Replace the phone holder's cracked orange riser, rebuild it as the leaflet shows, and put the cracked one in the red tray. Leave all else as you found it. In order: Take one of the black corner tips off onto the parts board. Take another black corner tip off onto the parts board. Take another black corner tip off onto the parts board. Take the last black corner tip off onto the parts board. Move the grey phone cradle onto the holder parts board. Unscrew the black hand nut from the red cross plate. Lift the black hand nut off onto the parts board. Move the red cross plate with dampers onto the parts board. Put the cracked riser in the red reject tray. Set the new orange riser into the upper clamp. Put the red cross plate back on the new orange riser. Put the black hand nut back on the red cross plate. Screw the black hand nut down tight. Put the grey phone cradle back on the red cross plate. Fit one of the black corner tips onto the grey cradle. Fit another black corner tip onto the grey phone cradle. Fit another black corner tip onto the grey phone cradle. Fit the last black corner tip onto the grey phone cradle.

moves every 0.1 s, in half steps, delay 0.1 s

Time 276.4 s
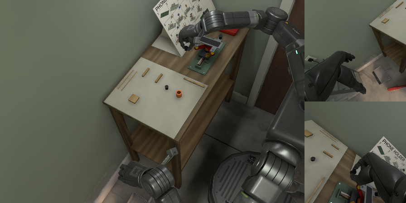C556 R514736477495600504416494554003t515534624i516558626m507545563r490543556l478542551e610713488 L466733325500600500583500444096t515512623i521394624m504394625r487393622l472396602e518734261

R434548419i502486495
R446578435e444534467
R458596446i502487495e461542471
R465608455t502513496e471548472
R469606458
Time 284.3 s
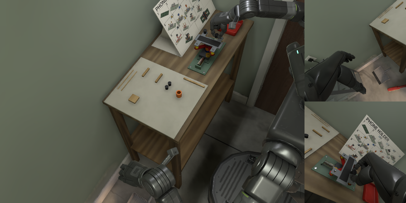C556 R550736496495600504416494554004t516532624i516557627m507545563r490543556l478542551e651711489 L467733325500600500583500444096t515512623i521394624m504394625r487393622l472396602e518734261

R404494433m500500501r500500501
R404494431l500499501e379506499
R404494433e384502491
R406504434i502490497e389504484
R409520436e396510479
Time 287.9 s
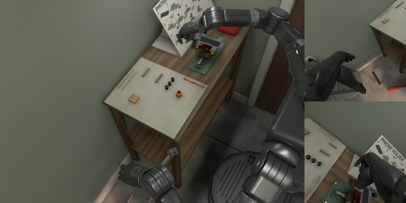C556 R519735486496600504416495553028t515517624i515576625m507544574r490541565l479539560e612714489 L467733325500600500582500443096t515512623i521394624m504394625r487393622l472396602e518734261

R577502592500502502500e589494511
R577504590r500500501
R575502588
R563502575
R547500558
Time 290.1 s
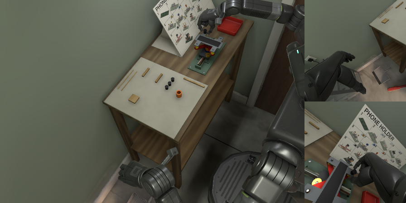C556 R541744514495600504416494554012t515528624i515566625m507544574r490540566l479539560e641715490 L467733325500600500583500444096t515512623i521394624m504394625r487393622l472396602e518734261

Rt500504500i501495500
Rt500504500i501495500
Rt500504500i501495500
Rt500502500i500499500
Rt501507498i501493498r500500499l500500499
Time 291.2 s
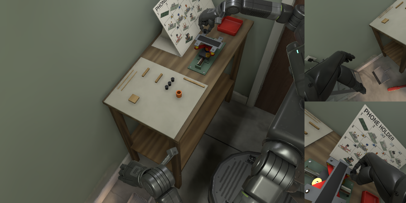C556 R541743514495600503416494554002t516534624i516558625m507544570r490540562l479539556e640715490 L467733326500600500583500444096t515512623i521394624m504394625r487393622l472396602e518734261

R500456502
R502474498m500500497r500501497l500500498
hold
Rm500500497r500501498l500501498
hold
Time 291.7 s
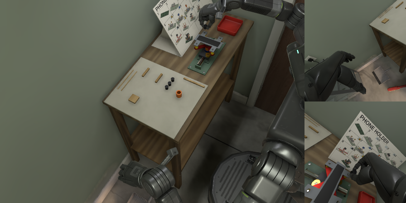C556 R541736514495600504416494554002t516534624i516558625m507544566r490541558l479540553e639713491 L467733325500600500583500444096t515512623i521394624m504394625r487393622l472396602e518734261

Rm500501498r499501499l500501499
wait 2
R484498482t501518493i503484493r500501499l500501499
R467496459t501517494i503485494e471496502
R446494433t501516495i503486495
R434492419t501515495i502486495
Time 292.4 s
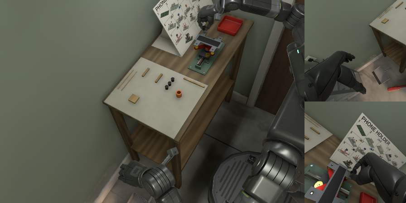C556 R539736511495600503416494554003t515534624i516559625m507545563r490543556l478542551e636713491 L467733325500600500583500444096t515512623i521394624m504394625r487393622l472396602e518734261

R427492408t501514495
R425494406i501487495
R427500408t501509497i501491497
R429510410t501506498i501495498e417504483
R436536419t501506499m499499501r500500501l501499501
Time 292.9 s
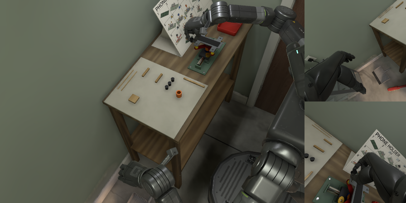C556 R521735490495600504416494554003t515534624i516559625m507545563r490543556l478542551e618714490 L467733325500600500583500444096t515512623i521394624m504394625r487393622l472396602e518734261

R445560428m499499502r500500502l501499502
R453584440498498500500
R462594451
R467600456
R469596458500500502500e473544476
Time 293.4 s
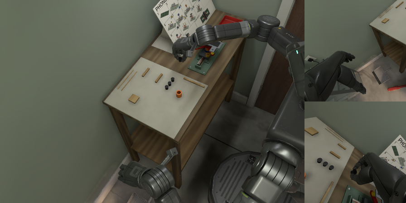C556 R507751473496600503416495554003t515534625i516560625m506544565r490543558l478541553e603721484 L466733325500600500583500444096t515512623i521394624m504394625r487393622l472396602e518734261

R474578466e476534481
R485556478
R495530489i501493498m500500501
hold
hold
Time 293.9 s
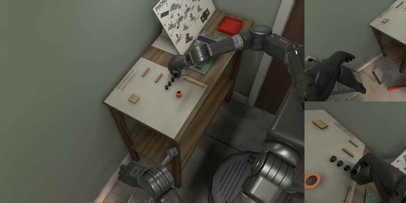C556 R501768465495600503416495554003t515534625i516560625m506544565r490543558l478541553e599730480 L466733325500600500583500444096t515512623i521394624m504394625r487393622l472396602e518734261

Rt501507498
hold
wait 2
R504498502
hold
hold
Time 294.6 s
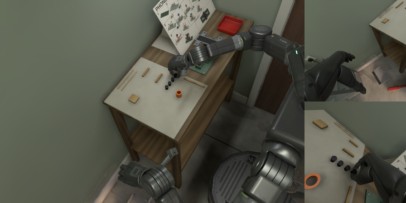C556 R501769466495600503416494554003t515534624i516560625m506544565r490543558l478541553e599730480 L467733325500600500583500444096t515512623i521394624m504394625r487393622l472396602e518734261

hold
Rt501505499i501495499
Rt500502500i500498500
Rt500499500i500501500
Rt500499500
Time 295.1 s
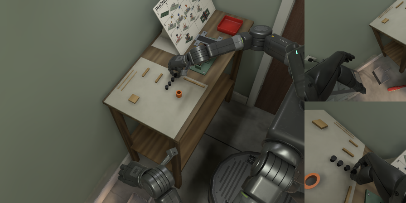C556 R502769466495600503416494554004t515534625i516561626m506544566r490543558l478541553e599730480 L467733325500600500583500444096t515512623i521394624m504394625r487393622l472396602e518734261

Rt500498500i500502500
R502494500t500497500
R504474501t500493500i499505500m500500501r500499501l500500501
R506446503t500489500i499511500m500498503r500500502
R515414512t500486500i499515500m500499504r500500502l501497503
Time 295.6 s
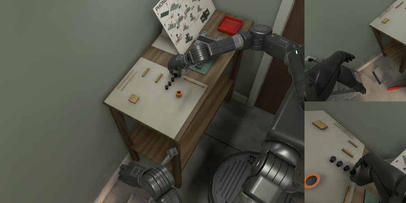C556 R502766466495600503416494554012t515528625i516565626m506544566r490542559l478541553e599729480 L466733325500600500583500444096t515512623i521394624m504394625r487393622l472396602e518734261

R526396519500502500500t500484500i500517500m500499504r500497504l501498504
R537388527500504502500t500483500i500517500m500501505r500497504e520446521
R543392530500508502500t500487499r500498503l500500502e524446521
R544412532497520506500m500501503r500500502l500500502
R546440532497530510500
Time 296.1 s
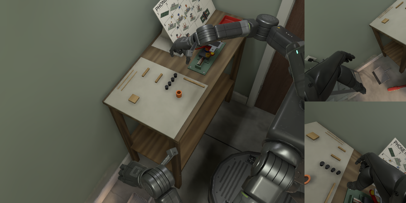C556 R509742471494600503418493557046t515505624i515589626m506544573r490539564l479539558e602718484 L467733325500600500583500443096t515512623i521394624m504394625r487393622l472396602e518734261

R544464532496538514500t500499500r500501502l500500502
R543476530496538514500
R539488527496538512500
R537492527496538512500
R535496525496538514500
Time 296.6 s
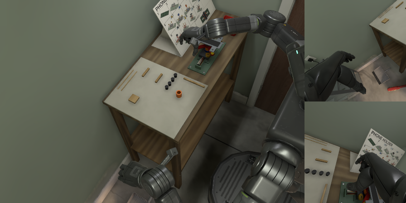C556 R518734478484599504440487579049t515503624i515590626m506544574r490540566l478539560e609716487 L467733325500600500583500444096t515512623i521394624m504394625r487393622l472396602e518734261

R535498523496538514500
R535500523496538514500e518500504
R533500522496538512500e510502501
R533500524496538512500e510504501
R533500522496538512500
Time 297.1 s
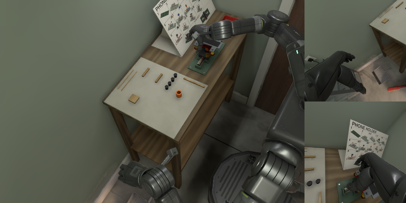C556 R526734484474596507470485594049t515503624i515590626m506544574r490540566l478539560e613718488 L467733325500600500583500444096t515512623i521394624m504394625r487393622l472396602e518734261

R535498523496538514500
R533498522496538514500
R533500522496538514500
R533500522496538512500
R533500522496540512500e511490505
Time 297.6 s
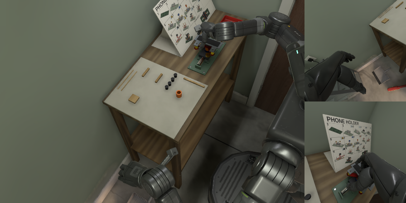C556 R533734489467593514503487599049t515503624i515590626m506544574r490540566l478539560e615720488 L467733325500600500583500444096t515512623i521394624m504394625r487393622l472396602e518734261

R533500522496540512500e515462510
R533500524496538514500e521444513
R533502522496538514500e521442511
R533504522496538514500e519448508
R533508522496538512500e517454506
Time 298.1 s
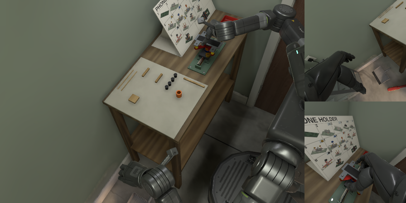C556 R540735495462590523536492593049t515503624i515590626m506544574r490540566l478539560e619712490 L467733325500600500583500444096t515512623i521394624m504394625r487393622l472396602e518734261

R530516520497532510500e514472504
R522518515497524508500e508488501
R513514508
R506504503500504502500
R502500500
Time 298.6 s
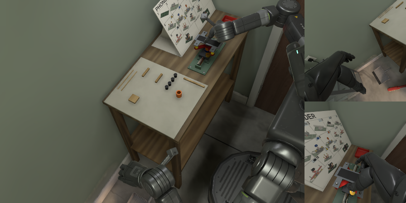C556 R546738499462588529555496584049t515503624i515590626m506544574r490540566l478539560e622706491 L467733325500600500583500444096t515512623i521394624m504394625r487393622l472396602e518734261

hold
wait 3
R500516500500502500500t500506500i500496499
R500532500t500512500i500491499
R500544500t500512500i500489500
R500540502t500511500i500487500
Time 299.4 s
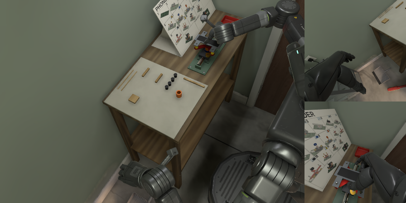C556 R545741499462588529555496583040t515509624i515585625m506544574r490540566l478539560e622708491 L467733325500600500583500444096t515512623i521394624m504394625r487393622l472396602e518734261

R502526502t500510500i500488500
R502512500t500508500i500495500
Rt500499500
Rt501506499i501492499m500500498r500500498l501500498
Rt501512498i502485497m500500497r500500497
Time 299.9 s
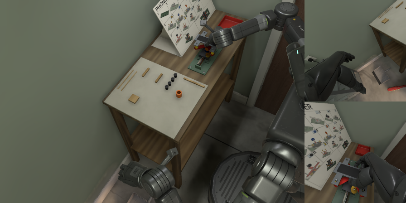C556 R545747499462588529555496583026t515518625i515574626m506544574r490540566l478539560e622710491 L467733325500600500583500444096t515512623i521394624m504394625r487393622l472396602e518734261

Rt501515497i502483496m500500497r500500497l501500497
Rt501518496i502481495m500500497r500500497
Rm500500497r500500497l501500497
Rm500500497r500500497
R502496500t500517497i502482496m500500497r500500497l500500498
R502484500m500500497r500501497l500500498
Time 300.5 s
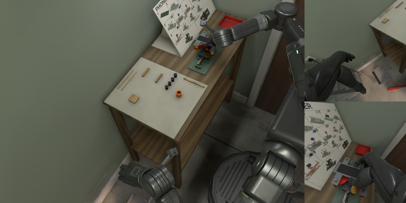C556 R545747499462588529555496583024t516519624i515572625m506544569r490540560l479539555e622710491 L467733325500600500583500444096t515512623i521394624m504394625r487393622l472396602e518734261

R502468500
R498446500m500500497l500501498e494472501
R488436496500498500500t502518496r499501498e488460500
R454446482500494500500e453464492
R419466468500488500500m500501499r500501499l500501499e423478484
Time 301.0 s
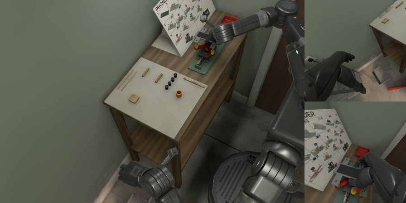C556 R544739499462588529555496583024t515519624i516572625m506544564r490541557l479540552e621706491 L467733325500600500583500444096t515512623i521394624m504394625r487393622l472396602e518734261

R393484456500484500500e402490475
R387494455500484500500m500501499r500502499l500501499e403494470
R387496455500486502500e404494464
R391498456500484502500e409494458
R391498456500484502500e413496455
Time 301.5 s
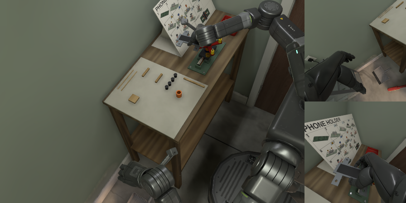C556 R520734489459588524546496589025t515519624i516572625m506545563r490543556l478541551e600702485 L466733325500600500583500444096t515512623i521394624m504394625r487393622l472396602e518734261

R391498456502484502500e412496446
R393510456502486500500e419502443
R397524457500486502500e421508440
R408550462500490502500
R419574468500494502500
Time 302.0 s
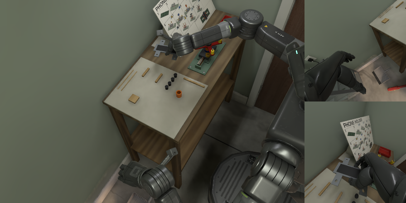C556 R493737478457588519534496594025t515519624i516572625m506545563r490543556l478541551e579702472 L466733325500600500583500444096t515512623i521394624m504394625r487393622l472396602e518734261

R431592473
R441594476
R452582480
R466564486e470528450
R481538492
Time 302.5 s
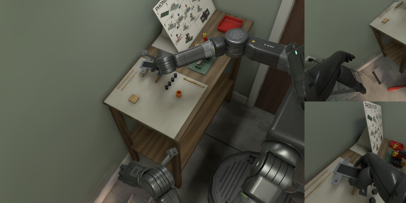C556 R475757471456588518532496595025t515519624i516572625m506545563r490543556l478541551e565713457 L466733325500600500583500444096t515512623i521394624m504394625r487393622l472396602e518734261

hold
hold
hold
hold
hold
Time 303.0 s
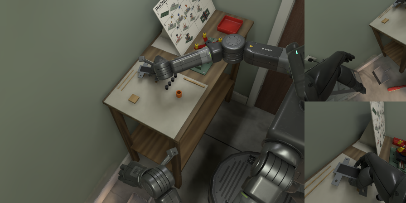C556 R473762470456588518532496595025t515519624i516572625m506545563r490543556l478541551e563714453 L467733325500600500583500443096t515512623i521394624m504394625r487393622l472396602e518734261

hold
R504512501
R504526501502502500500
R504532501
R502526500
R502514500
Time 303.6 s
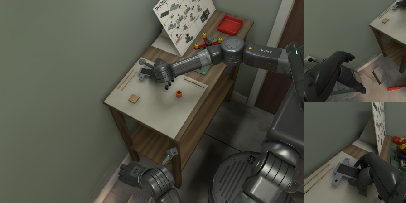C556 R473767470456588519533495594025t515519624i516572625m506545563r490543556l478541551e563717452 L466733325500600500583500444096t515512623i521394624m504394625r487393622l472396602e518734261

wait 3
Rt501513498i501486497
Rt500504499i500495499
Rt500499500i500501500
Rt500499500i500501500
Rt500499500i500502500
Rt500498500i500502500
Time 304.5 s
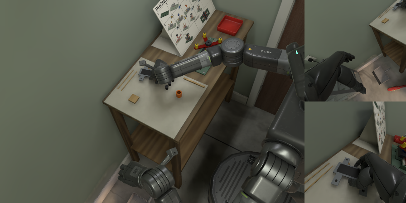C556 R473768470456588519533496594028t515517624i515574625m506545563r490543556l478541551e563718451 L467733325500600500583500444096t515512623i521394624m504394625r487393622l472396602e518734261

Rt500495500i500506500m500499502r500499501l500499501
R502494500t500492500i500509500m500499505r500499502l501498503
R502480500t500494500m500500506r500498506l501499505
R502464500m500500506r500499504
R504454501m500500506r500499506l500500502
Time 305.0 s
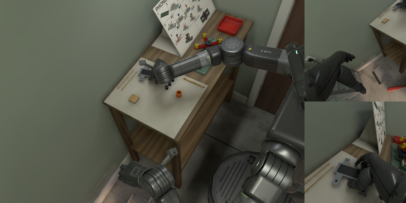C556 R473766470456588519533496594040t515509624i515584625m506545568r490541560l479540555e563718451 L466733325500600500583500444096t515512623i521394624m504394625r487393622l472396602e518734261

R504454501m500499505r500499505l500500503
R504468501r500499503
Rr500500502
Rl500500501
Rl500500501
hold
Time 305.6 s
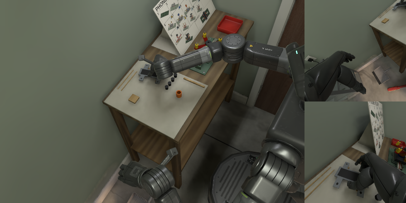C556 R473759470456588519533496594040t515509624i515584625m506543574r490540566l478540559e563714453 L466733325500600500583500444096t515512623i521394624m504394625r487393622l472396602e518734261

Ri500501500m500500501
Rt500495501i502507501m499501512
Rt500488501i505514501m498514535
Rt500483499i506518499m499537546
Rt500485498i506513498m501557535l501499501
Rm502546514
Rm502526501
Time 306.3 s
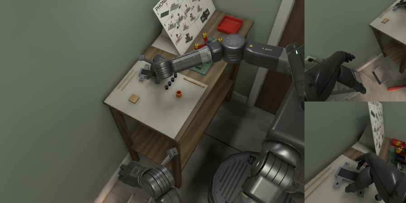C556 R473759470456588519533496594085t515491624i522604625m505580624r490540566l478539559e563714453 L467733325500600500583500444096t515512623i521394624m504394625r487393622l472396602e518734261

hold
hold
R509472505t500505502i500494501m500494500
R519444508t500511502i500488501m500488500e511468524
R532412514t500511501m500488500e518450537
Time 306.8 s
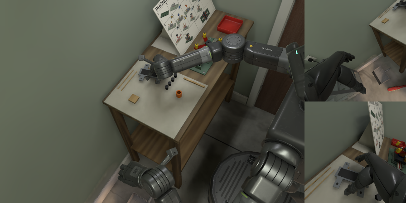C556 R473758470456588519533496594096t515489623i523602625m507604625r490540566l479539560e563714453 L466733325500600500583500444096t515512623i521394624m504394625r487393622l472396602e518734261

R544400516498504500500t500511500i501494498m500488500e525446540
R561400524495512495500i501493499m500494500e529450540
R577420532491520491500i500496500m500495500e531458538
R586452537488528486500t500503498i500495500m500496500
R590474538486534484500t500499500m500497500e527476528
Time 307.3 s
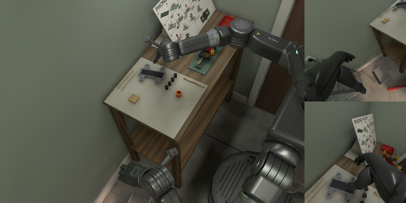C556 R485737475459589520539497592069t515504625i524587625m507588625r490540566l479539560e570702463 L467733325500600500582500443096t515512623i521394624m504394625r487393622l472396602e518734261

R590492538484536484500t500506501i500494500m500494500r500500498l500501498e527466526
R590496538484536484500t500501500i500499500m500499500r499500500l500501500e531454526
R590498538484536484500t500507500i500498500m500498500r500500499l500500499e533454524
R592498538484538482500t499499499i500502500m500502500r500500501l500500501e534452520
R590496540484538484500t499500500e534446516
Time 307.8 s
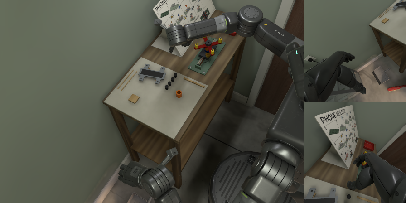C556 R507734484476595518563501577060t516508625i524583625m507583625r490540565l479540559e578693471 L467733325500600500583500443096t515512623i521394624m504394625r487393622l472396602e518734261

R590498540484536484500t500499500l500500501e532446514
R590496540484536484500e535448512
R590500540484536482500e533456510 Le500502500
R592506540484536484500e535466511 Le500500500
R590516540486534484500e535476512
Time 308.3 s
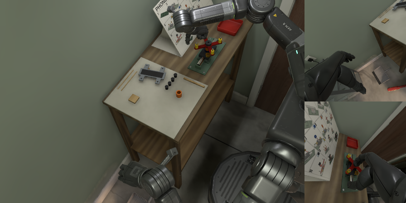C556 R529734493494599510584500554061t515508625i524584625m507584625r490540566l478539560e588681475 L467733325500600500583500443096t515512623i521394624m504394625r487393622l472396602e518734261

R575530532489528489500e527486511
R552538523493518491500e515498508
R529528512e507500505
R514516504498502498500
hold
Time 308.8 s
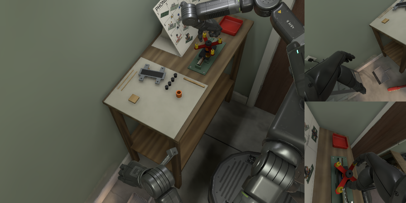C556 R544741499504600502593496537061t515508625i524584625m507584625r490540566l478539560e594678477 L467733325500600500583500444096t515512623i521394624m504394625r487393622l472396602e518734261

hold
hold
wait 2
R504514501t500505500i500495500m500494500
R504528501t500511500i500489500m500489500
R504540501t500511500i500488500m500488500
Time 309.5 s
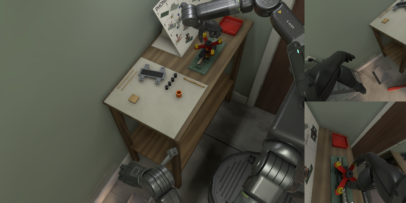C556 R544742499504600502593496537059t515509625i524583625m507583625r490540566l478539560e594678477 L467733325500600500583500444096t515512623i521394624m504394625r487393622l472396602e518734261

R504536501t500511500i500488500m500488500
R504524501t500510500i500487500m500488500
Rt500510500i500492500m500494500
Rt500509500i500494500m500494500
Rt501508498i499495499m500495498r500500499l500500499
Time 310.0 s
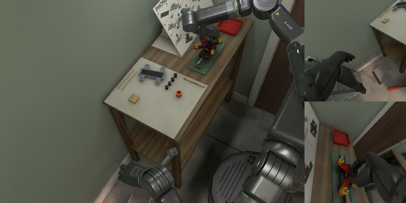C556 R545750499504600502593496537026t515525625i524565626m507565626r490540566l478539560e593682478 L467733325500600500583500444096t515512623i521394624m504394625r487393622l472396602e518734261

Rt501517494i498490497m499491496r500500497l501500497
Rt502525491i498487495m499488494
Rr500500497l501501497
Rt503527491i498485495m500486495r500500497
Rr500500497l500500498
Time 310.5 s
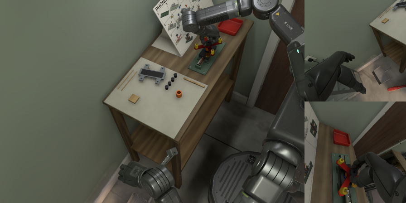C556 R545750499504600502593496537022t515526624i524564625m506564625r490540562l479540556e593682478 L466733325500600500583500444096t515512623i521394624m504394625r487393622l472396602e518734261

R502498500500498500500r500500497l500500498
R502498500500486500500
R502498500500470500500r500501497l500501498
R502498500500450502500
R502498502500436502500e537476511
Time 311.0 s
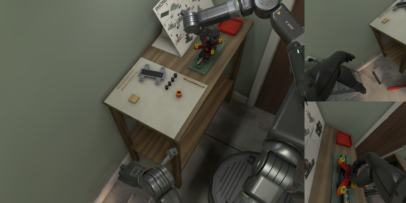C556 R545750499504600502587496548022t516526625i524564626m507563625r490541558l479541553e594681479 L467733325500600500583500444096t515512623i521394624m504394625r487393622l472396602e518734261

R502498500500428500500m499488495r499501498l500501498
R500498500500428500500
R500498500500438500500
R500498500500454500500r500502499
R500498498500474500500
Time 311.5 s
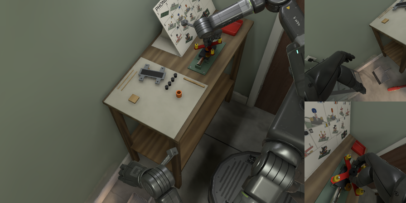C556 R545750499502600504549496587022t517526624i524564626m507563625r490542556l478542551e604677482 L467733325500600500583500443096t515512623i521394624m504394625r487393622l472396602e518734261

Re504492499
R500498500
hold
hold
R502500500500474500500t500524492i498486495m499489495e525508511
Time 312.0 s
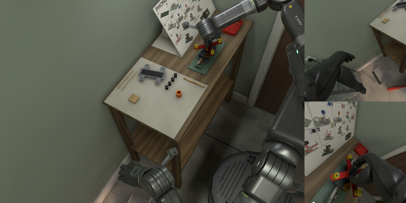C556 R545750499502600504542496590022t517526624i524564626m507563626r490543555l478542551e607676482 L467733325500600500583500444096t515512623i521394624m504394625r487393622l472396602e518734261

R502500500500442500500t499522493i498487496m499490496e556518523
R502500500498408500500t499521494e598536537
R502498500498386502500t500520494i498488496m500491496
R502498500500374502500
R502498498500372502500i498489497e627532512
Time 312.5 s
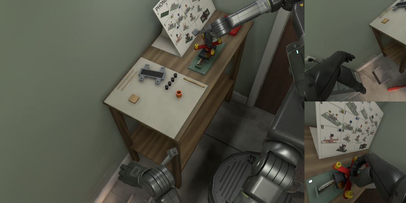C556 R544750499499600503480497598022t515526625i524564626m506563625r490543555l478542551e622681488 L467733325500600500583500443096t515512623i521394624m504394625r487393622l472396602e518734261

R504498499500384500500t500519495
R504498499500398500500m500491497
R502500498500410500500
R502500500498416502500
R502500500498422502500
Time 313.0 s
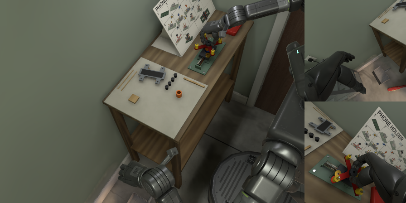C556 R544750499497600502411497545023t515526625i524564626m506563626r490543555l478542551e645689489 L467733325500600500583500444096t515512623i521394624m504394625r487393622l472396602e518734261

R502498500498424502500
R502498500500422500500e493538507 Le500502500
R504498501498420500500e479554509
R504500501498416500500e462560511
R502500500498416500500
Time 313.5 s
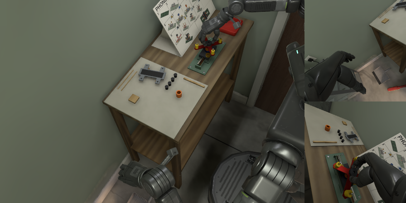C556 R544749499496600500402496481023t515526625i524564626m507563626r490543555l478542551e646696490 L467733325500600500583500444096t515512623i521394624m504394625r487393622l472396602e518735261

R502500500498420500500
R502498500498440500500
R502498500500466500500
hold
hold
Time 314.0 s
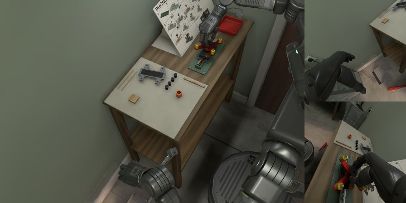C556 R544749499496600498422496437023t515526625i524564626m507563626r490543555l478542551e635702491 L467733325500600500583500443096t515512623i521394624m504394625r487393622l472396602e518735261

hold
Rt501514496i498492497m500493497
R502500500500502500500t500505499i499497499m500498499
R502498500500520500500t500499500i500501500m500501500
R502498500500542500500t500499500i500501500m500501500
R502498500500566500500t500499500i500502500m500502500
R502498498500580500500t501498500i500502500m500502500e557484493
